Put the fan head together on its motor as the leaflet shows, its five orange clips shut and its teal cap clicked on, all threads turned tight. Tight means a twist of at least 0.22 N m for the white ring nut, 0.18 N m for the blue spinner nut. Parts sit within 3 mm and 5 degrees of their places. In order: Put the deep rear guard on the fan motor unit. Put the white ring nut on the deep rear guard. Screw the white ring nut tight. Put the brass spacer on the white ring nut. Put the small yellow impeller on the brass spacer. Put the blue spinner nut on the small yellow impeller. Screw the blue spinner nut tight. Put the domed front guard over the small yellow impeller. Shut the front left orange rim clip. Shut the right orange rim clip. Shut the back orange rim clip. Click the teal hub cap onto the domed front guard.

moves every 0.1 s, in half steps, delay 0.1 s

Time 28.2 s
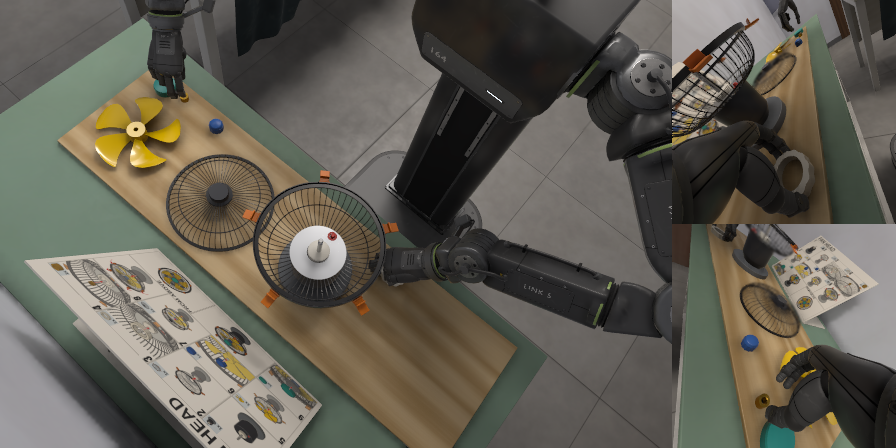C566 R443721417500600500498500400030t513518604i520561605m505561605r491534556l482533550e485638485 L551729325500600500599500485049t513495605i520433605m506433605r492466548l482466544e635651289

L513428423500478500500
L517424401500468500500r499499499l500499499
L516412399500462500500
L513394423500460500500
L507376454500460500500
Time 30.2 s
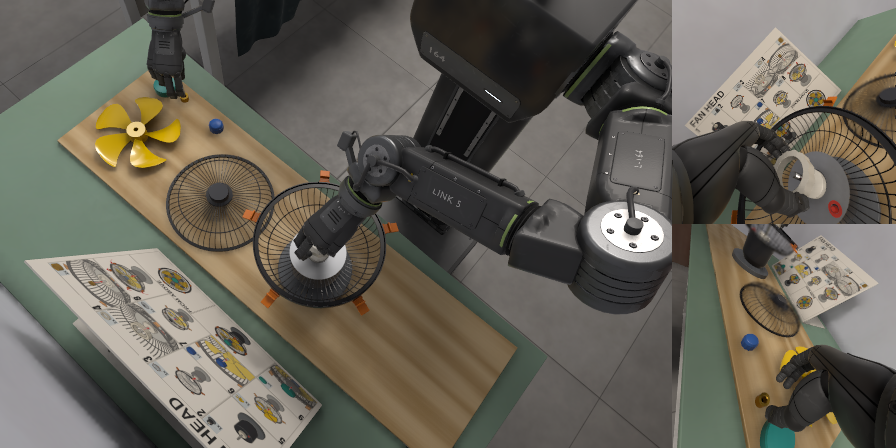C566 R443721417500600500498500400030t513518604i520561605m505561605r491534556l482533550e485638485 L513693324500600500578500563049t513495605i520433605m506433605r491464547l482465543e589621296

L504532499500426500500e425478549
L504512499500396500500e405442580
L504502499497382499500e398428602
L506498498497376499500e404438607
L508494497496380501500t502480498m499510498r500499500e421462593
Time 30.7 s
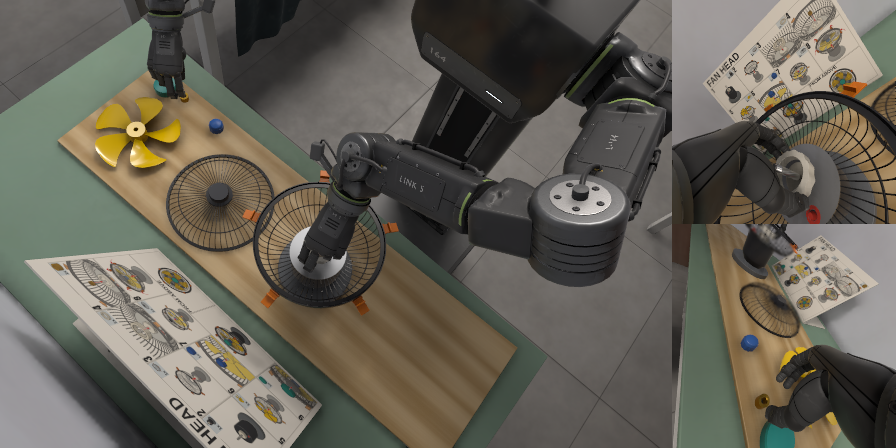C566 R443721417500600500498500400030t513518604i520561605m505561605r491534556l482533550e485638485 L513700324501600501542498591049t513495605i520433605m506433605r491464547l482465543e575617305

L506494498497410499500e446480566
hold
L503496501500476500500
hold
hold
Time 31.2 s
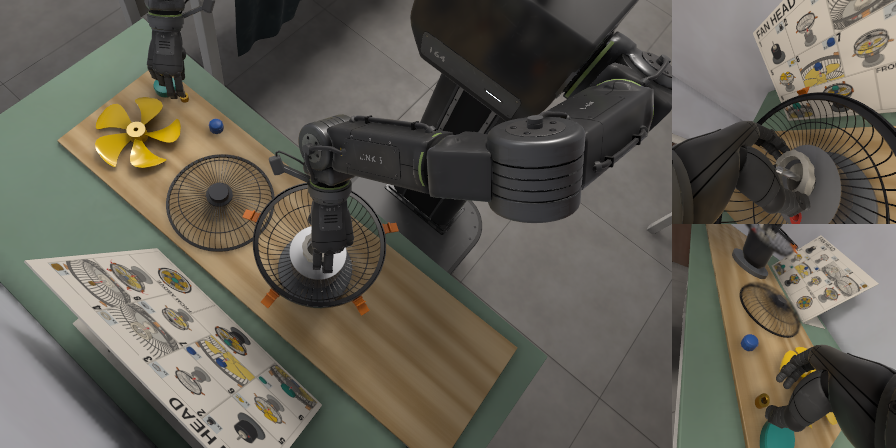C566 R443721417500600500498500400030t513518604i520561605m505561605r491534556l482533550e485638485 L514700324500600500488500599049t514495605i520433605m505433605r491464547l482465543e565612317

hold
L504504499
L507508500
L507512500t500480498m500509498
L504512499
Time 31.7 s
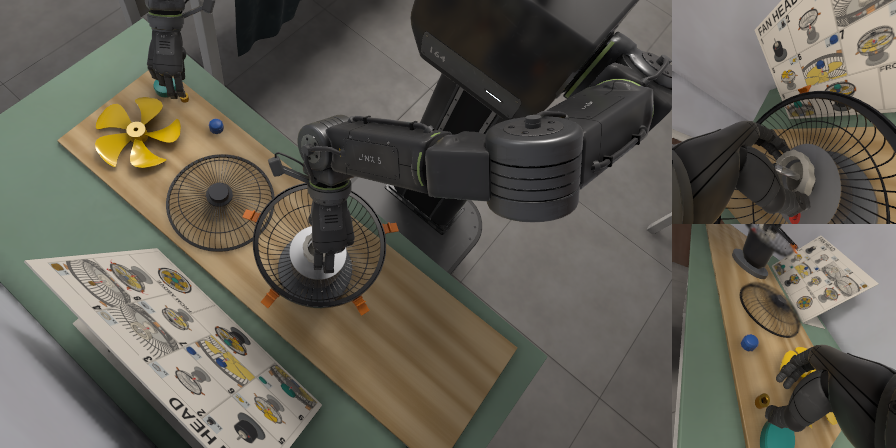C566 R443721417500600500498500400030t513518604i520561605m505561605r491534556l482533550e485638485 L514701324500600500487500599049t514495605i520433605m505433605r491464547l482465543e565613317

L503510501
L503510501
hold
hold
Lt499480498
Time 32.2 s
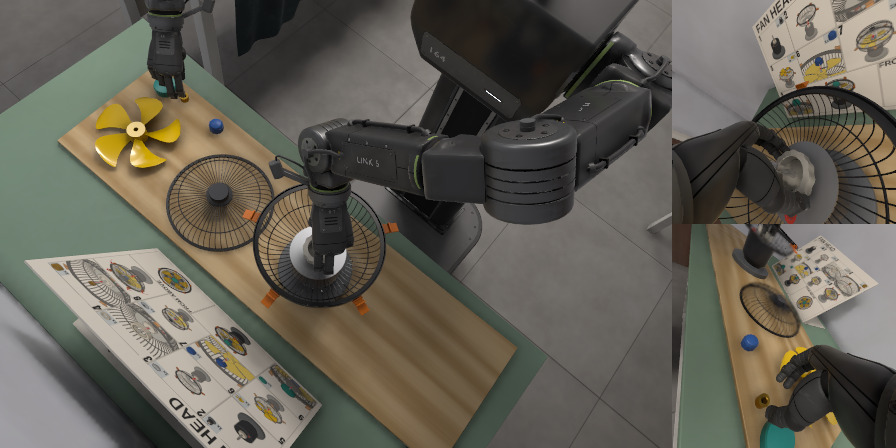C566 R443721417500600500498500400030t513518604i520561605m505561605r491534556l482533550e485638485 L514703324500600500487500599049t514495605i520433605m505433605r491464547l482465543e564614317

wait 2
L502500499500546500500e518498480
L502500499500590500500
L500502500500630500500e563490440
L501502502500646500500e588518413
L499500503500650500500e601528406
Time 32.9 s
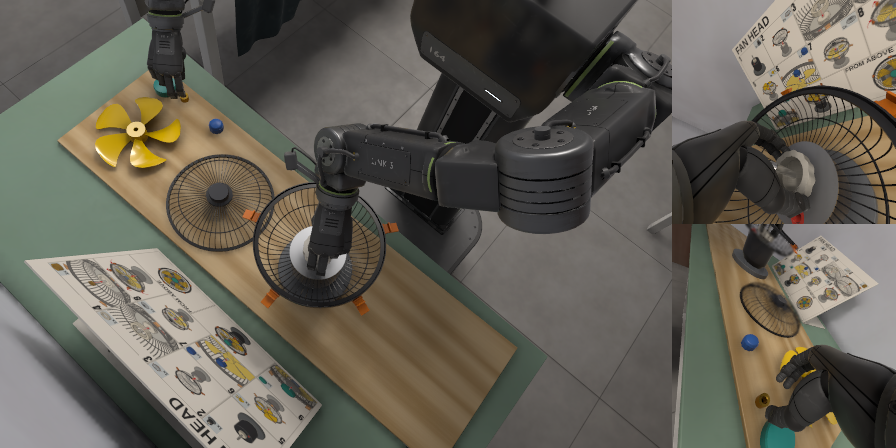C566 R443721417500600500498500400030t513518604i520561605m505561605r491534556l482533550e485638485 L514703324500600500522500598049t513496604i519434605m505434605r491464547l482465543e569613313

L499500503501652502500
L501500504501652502500e599522429
L503500505501648502500e590522443
L502500503501622504500e567522459
L504500502501590504500e542516476
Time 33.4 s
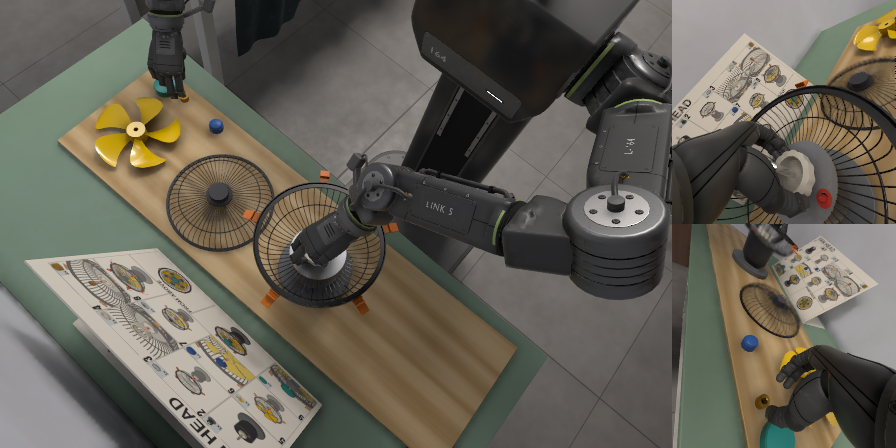C566 R443721417500600500498500400030t513518604i520561605m505561605r491534556l482533550e485638485 L513703324502600500594498535049t513495604i519434605m505433605r491464547l482465543e587616298

L504500502501564504500t498480499i500509499m501509499
L504500502501552502500
L504500502501548502500
L504502502502546499500e468448534
L503500501500546500500t502480498
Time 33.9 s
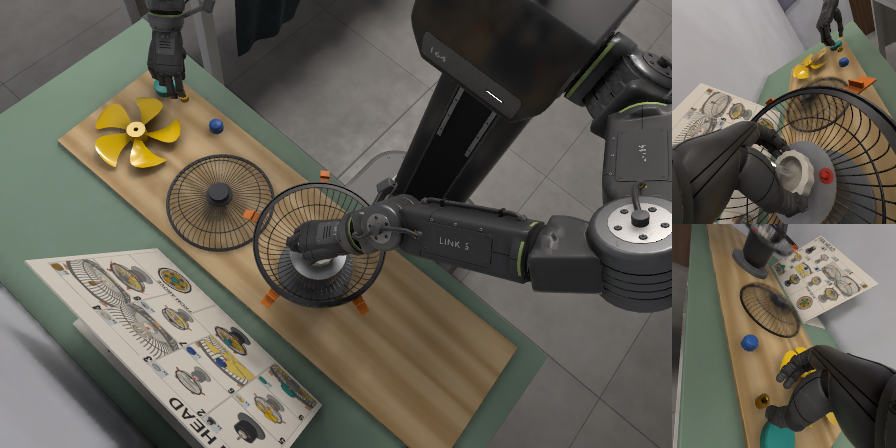C566 R443721417500600500498500400030t513518604i520561605m505561605r491534556l482533550e485638485 L513703325501600500599499486049t511495605i520434605m506433605r491464547l482465543e592615296

L498500501499554503500
L500500500499566503500e549624444
L503500501501578502500
L506500498503596501500
L507500500503618501500
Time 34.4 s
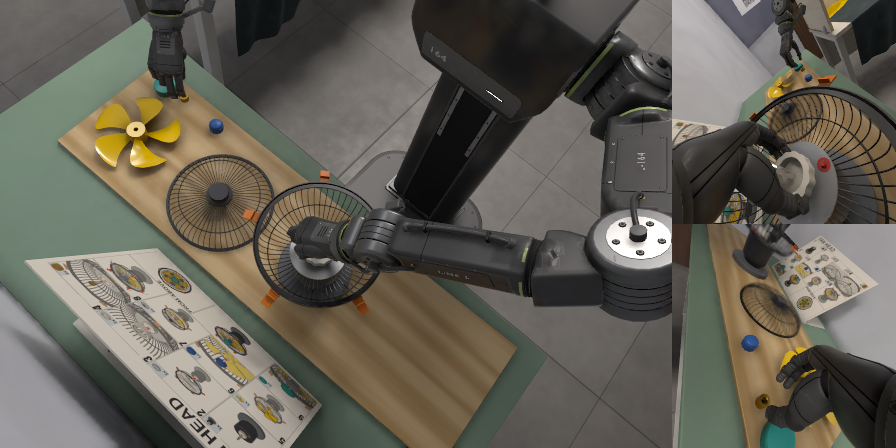C566 R443721417500600500498500400030t513518604i520561605m505561605r491534556l482533550e485638485 L513703325501600499587499450049t512497604i520435605m506434605r491464547l482465543e594624293

L508500502503636501500e456600513
L508500502504648502500e422564534
L508500502504628502500
L506498501504586502500
hold
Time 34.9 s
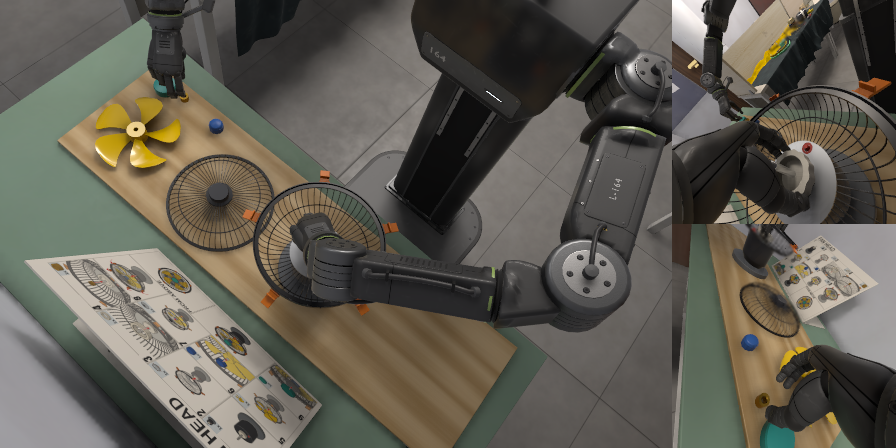C566 R443721417500600500498500400030t513518604i520561605m505561605r491534556l482533550e485638485 L514703325500600499521499402049t513495605i521433605m506433606r491464547l482465543e587642294

hold
L503500501500506500500
hold
hold
hold
